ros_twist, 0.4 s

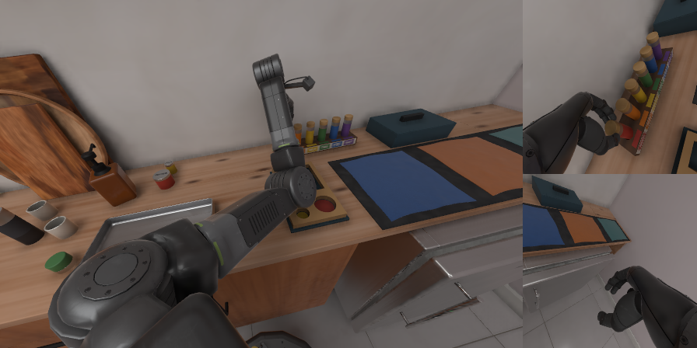R 470 -330 221, 0 0 -100, 100 -9 0, 42, tips 15 18 124, 23 75 126, 7 75 125, -10 40 66, -22 39 60. L 603 420 117, -4 0 -100, -94 -33 3, 23, tips 15 -26 124, 24 -63 125, 6 -65 125, -10 -43 56, -22 -42 51. Base. Head 43 36. Camera 124 59 416, 51 56 -65, 68 -73 -9

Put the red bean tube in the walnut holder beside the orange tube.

right_twist: {linear: {x: 0.000, y: 0.000, z: 0.000}, angular: {x: 0.00, y: 0.00, z: 0.00}}
right_gripper: {position: 0.042}
right_thumb: {thumb_x: 0.000, thumb_y: 0.000, thumb_z: 0.000}
right_index: {index_x: 0.000, index_y: 0.000, index_z: 0.000}
right_middle: {middle_x: 0.000, middle_y: 0.000, middle_z: 0.000}
right_ring: {ring_x: 0.000, ring_y: 0.000, ring_z: 0.000}
right_little: {little_x: 0.000, little_y: 0.000, little_z: 0.000}
left_twist: {linear: {x: 0.000, y: 0.000, z: 0.000}, angular: {x: 0.00, y: 0.00, z: 0.00}}
left_gripper: {position: 0.030}
left_thumb: {thumb_x: 0.002, thumb_y: 0.010, thumb_z: 0.001}
left_index: {index_x: 0.001, index_y: -0.011, index_z: 0.002}
left_middle: {middle_x: 0.000, middle_y: -0.015, middle_z: 0.001}
left_ring: {ring_x: 0.000, ring_y: 0.000, ring_z: 0.000}
left_little: {little_x: 0.000, little_y: 0.000, little_z: 0.000}
cmd_vel: {linear: {x: 0.000, y: 0.000}, angular: {z: 0.000}}
head: {pan: 0.00, tilt: 0.00}
